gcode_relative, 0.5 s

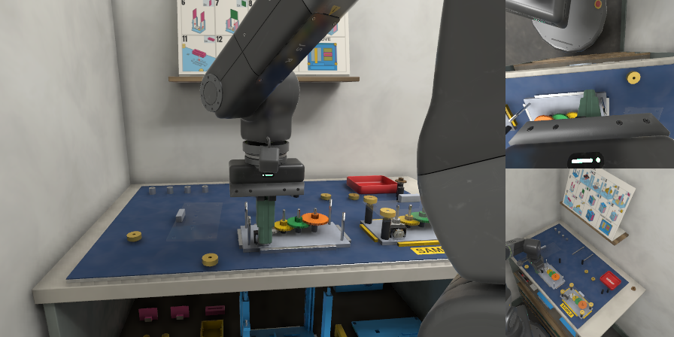R 287 243 845, 0 0 -100, -35 94 0, 0. Base. Camera -165 143 1074, 94 25 -25, 26 -97 0

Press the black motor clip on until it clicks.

G91 G1 X7.7 Y2.6 Z-8.4
